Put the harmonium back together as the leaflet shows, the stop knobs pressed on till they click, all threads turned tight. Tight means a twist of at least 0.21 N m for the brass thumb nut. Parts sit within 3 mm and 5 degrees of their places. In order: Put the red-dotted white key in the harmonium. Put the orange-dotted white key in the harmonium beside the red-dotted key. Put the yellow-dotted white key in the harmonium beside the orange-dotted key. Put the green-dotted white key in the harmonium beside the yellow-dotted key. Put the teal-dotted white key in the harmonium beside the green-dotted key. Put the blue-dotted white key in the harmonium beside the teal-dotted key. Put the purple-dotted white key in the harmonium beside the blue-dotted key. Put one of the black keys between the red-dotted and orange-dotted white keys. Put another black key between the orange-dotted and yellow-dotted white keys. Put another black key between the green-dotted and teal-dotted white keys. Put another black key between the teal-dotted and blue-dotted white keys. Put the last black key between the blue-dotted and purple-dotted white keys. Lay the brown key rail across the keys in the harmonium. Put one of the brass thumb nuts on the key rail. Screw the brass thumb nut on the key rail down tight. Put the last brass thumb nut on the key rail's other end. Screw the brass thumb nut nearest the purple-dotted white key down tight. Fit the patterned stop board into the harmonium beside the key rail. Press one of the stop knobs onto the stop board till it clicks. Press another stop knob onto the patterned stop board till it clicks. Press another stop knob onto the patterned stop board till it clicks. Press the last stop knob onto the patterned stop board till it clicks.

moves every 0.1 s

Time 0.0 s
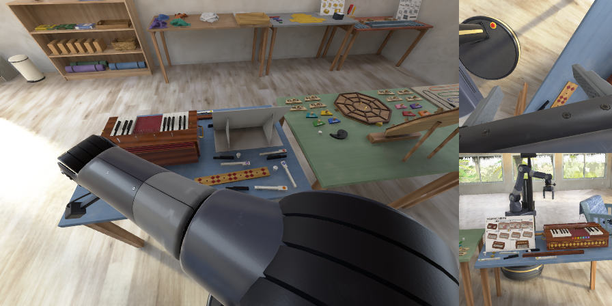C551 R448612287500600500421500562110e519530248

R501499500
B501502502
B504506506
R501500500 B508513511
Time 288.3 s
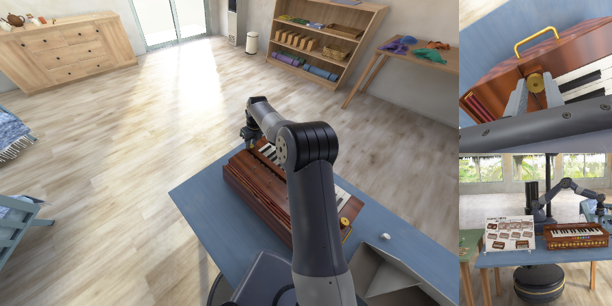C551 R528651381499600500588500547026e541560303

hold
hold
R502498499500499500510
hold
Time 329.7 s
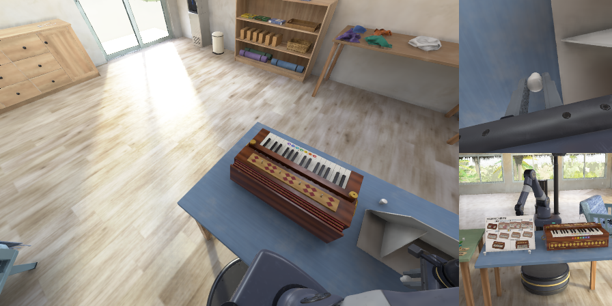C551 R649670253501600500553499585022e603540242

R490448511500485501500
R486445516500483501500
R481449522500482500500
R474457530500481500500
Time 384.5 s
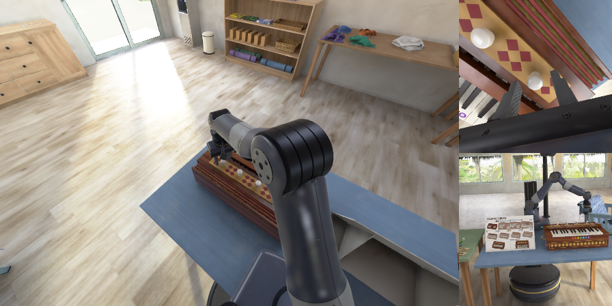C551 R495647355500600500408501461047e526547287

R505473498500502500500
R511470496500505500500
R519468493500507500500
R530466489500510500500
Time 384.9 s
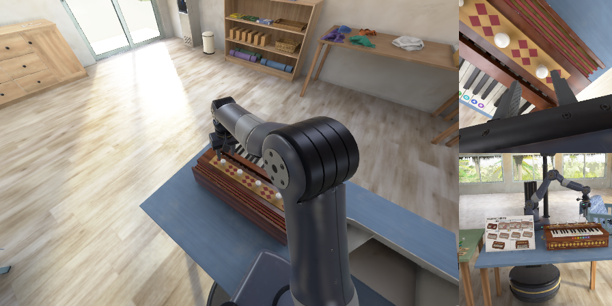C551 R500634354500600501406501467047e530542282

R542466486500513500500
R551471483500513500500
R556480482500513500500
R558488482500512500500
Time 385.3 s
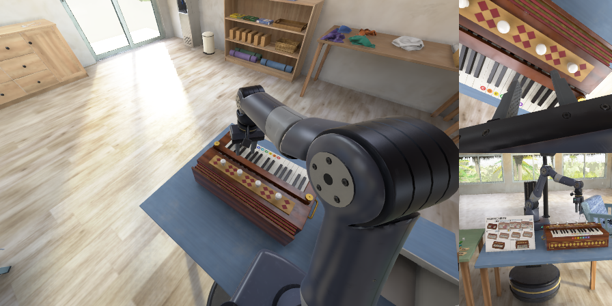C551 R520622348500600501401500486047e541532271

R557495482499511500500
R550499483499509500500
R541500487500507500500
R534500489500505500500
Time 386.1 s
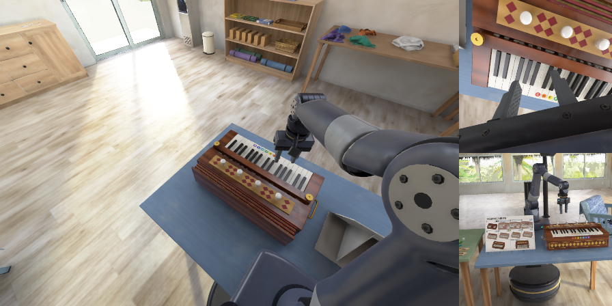C551 R554621338499600500400499507047e552527260

R526501491500505500500
R524504492500504500500
R520506493500504499500
R513505495500503499500
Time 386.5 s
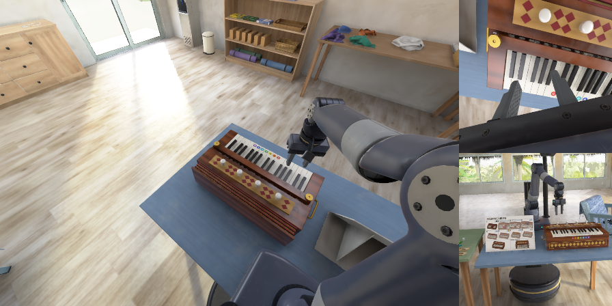C551 R564623335500600501401500514047e555527259

R506502497
hold
hold
hold
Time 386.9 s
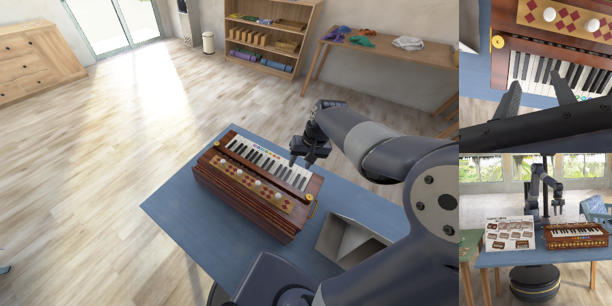C551 R565624334500600501401500515047e555527258

hold
hold
hold
hold
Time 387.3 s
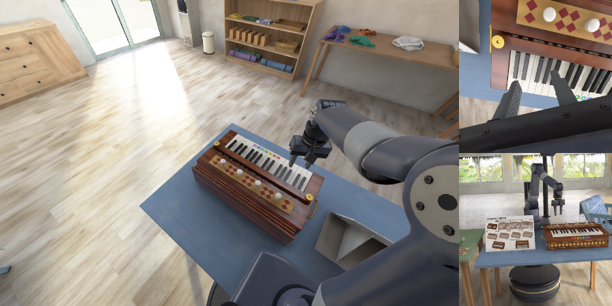C551 R565624334500600501401500515047e555527258

hold
hold
hold
hold
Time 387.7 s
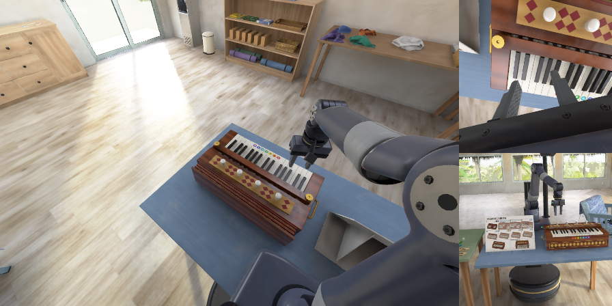C551 R565624334500600501401500515047e555527258

done
